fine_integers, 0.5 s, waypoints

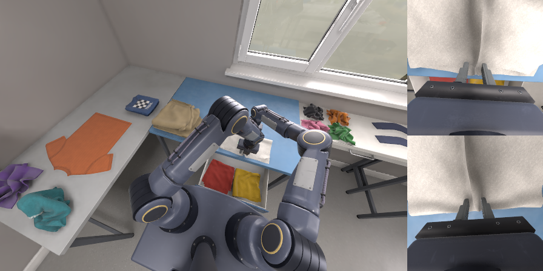R 617 -99 794, -3 1 -100, 4 100 1, 28. L 482 -96 794, 9 -1 -100, -3 -100 0, 30. Base. Camera 41 21 1555, 53 18 -83, 32 -95 0
61654,-9911,79441,-547,-31067,-93,2787,48168,-9589,79446,31332,-514,1384,3019,0,0,0

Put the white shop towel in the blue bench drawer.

61668,-9937,79405,-764,-31089,-46,2498,48141,-9512,79318,31355,-529,1376,2619,-41,-39,-2
